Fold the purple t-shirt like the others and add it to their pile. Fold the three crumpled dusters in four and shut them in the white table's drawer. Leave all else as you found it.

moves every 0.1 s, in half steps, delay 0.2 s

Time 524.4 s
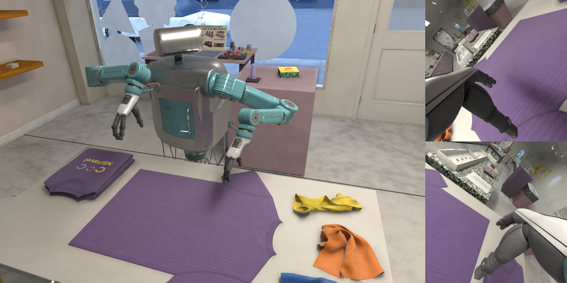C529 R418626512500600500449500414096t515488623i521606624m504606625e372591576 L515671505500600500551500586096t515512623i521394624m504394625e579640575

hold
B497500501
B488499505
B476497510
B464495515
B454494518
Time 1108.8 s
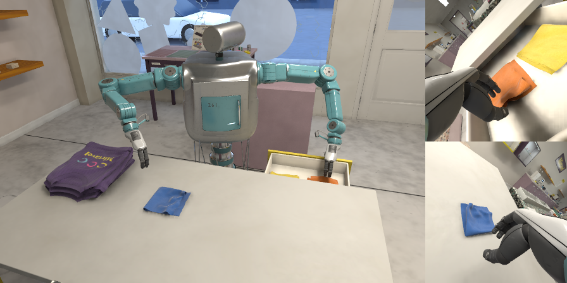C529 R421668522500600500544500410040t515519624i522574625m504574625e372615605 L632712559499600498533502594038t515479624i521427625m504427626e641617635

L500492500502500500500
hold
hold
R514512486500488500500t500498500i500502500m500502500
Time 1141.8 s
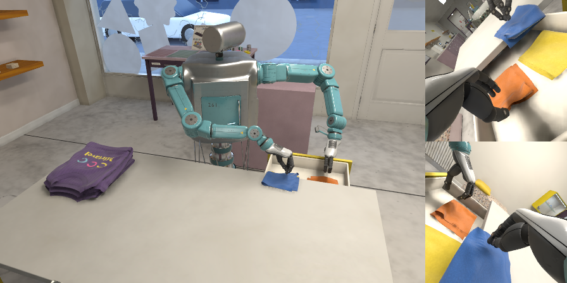C529 R574690533523597488586474455000t512549622i521545624m502549625e469644560 L631707559500600499533501594041t515481624i521425626m504426626e639619641

R418478495504506506500t503492502i500507501m501503500 L478492499484500507500t500501500i500499500e485530535
R416480493504506506500t503487502i500510501m501507500 L478492499484500507500t500501500e481536537
R416480493504506506500t503492502i500505501m500503501 L478490499484500505500t500502500i500498500m501499500e477540541
R418480495504506506500t501491500i500507500m500507500 L476492499484500505500e477538535
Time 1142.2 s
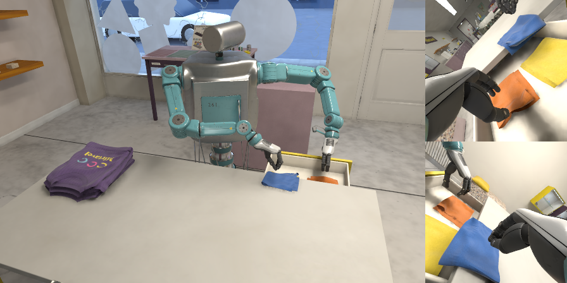C529 R558685532519598489585478451000t513543623i521553625m504554625e453643556 L627705558495599488533513594043t515482624i521425626m504424626e636626648

R420482495504506506500t500497500i500503500m500503500 L474492499482500505500m500499500e477534531
R424484493504506504500t500494500i500506500m500506500 L472494497482500505500e475536529
R428488494502508504500t500497500i500503500m500503500 L470494497484500505500t500501500m500499500
R430490494502510504500t500495500i500505500m500505500 L468496497484500507500
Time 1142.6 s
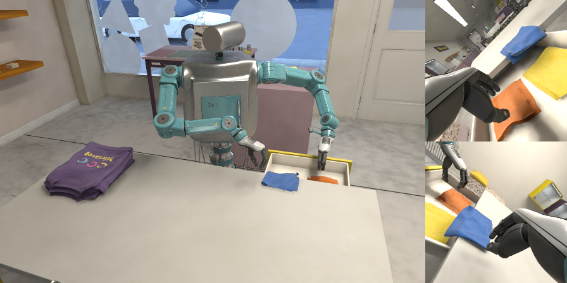C529 R543681531516598490583482448010t515534624i521559625m504560625e442642554 L622704558492597477532525591045t515483624i521423626m504423626e633631654

R432490494504510504500i500502500m500502500 L466496499484500507500i500499500
R434490494504508504500t500496500i500504500m500504500 L466498499482500505500
R434490492504508504500 L466498497482500505500t500501500m500499500
R434490494504510504500t500496500i500504500m500504500 L466498497484500507500
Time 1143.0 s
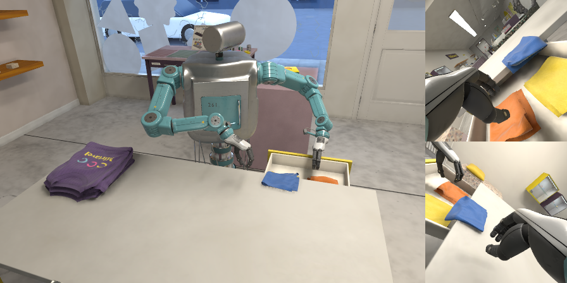C529 R527679530513599491580485442020t515530624i521564625m504564625e429640556 L615702557487593465531537588047t515484624i521423626m504422626e626640660

R432490494502510504500e445482514 L466496499484500505500t500501500i500499500
R434490494502508504500t500496500i500503500m500503500e445480516 L466496499482500505500
R434490494502508504500i500503500m500503500e447480518 L466498497482500505500t500501500m500499500
R434492496504510504500t500497500i500503500m500503500e449484520 L466500497484500507500
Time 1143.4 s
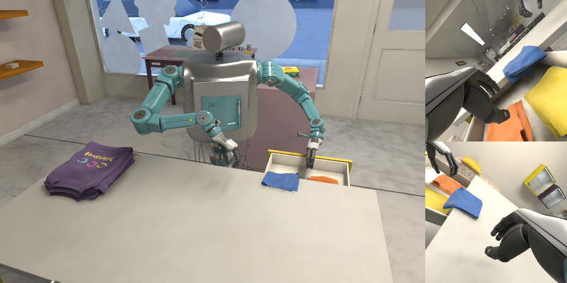C529 R513677529510599492576488436027t515526624i521568625m504568625e417637558 L608702556484587454529549582048t515485624i522422626m504421626e616650664

R436494496504510502500t500497500i500503500m500503500e451484522 L466498499484500505500
R438494498502510502500t500497500i500503500m500503500 L464498497486500506500
R440492502502512502500t500497500i500503500m500503500 L460500497488500504500
R442494504502512502500t500497500 L460500497490500504500
